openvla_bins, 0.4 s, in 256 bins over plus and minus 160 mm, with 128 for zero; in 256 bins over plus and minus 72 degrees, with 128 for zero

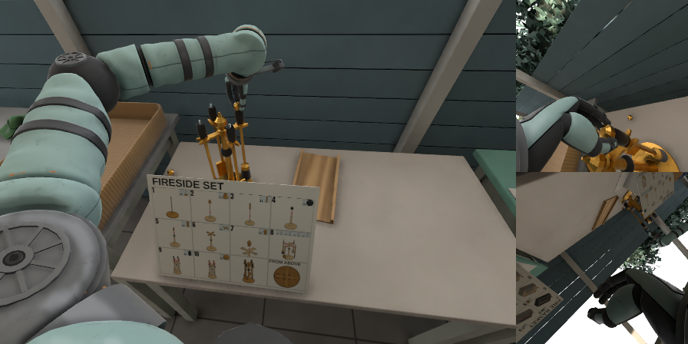R 614 206 298, 73 -51 45, -68 -48 55, 16, tips 13 25 105, 20 54 105, 6 53 105. L -54 -186 673, 4 68 73, 52 61 -60, 19, tips 13 -22 105, 20 -54 106, 5 -55 105. Base. Head 32 44. Camera 701, -4 -68 -73

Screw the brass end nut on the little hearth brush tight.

128 128 128 128 128 128 50 128 128 128 128 128 128 128 128 128 128 128 128 128 128 128 4 130 113 123 127 135 125 128 134 125 128 128 128 128 128
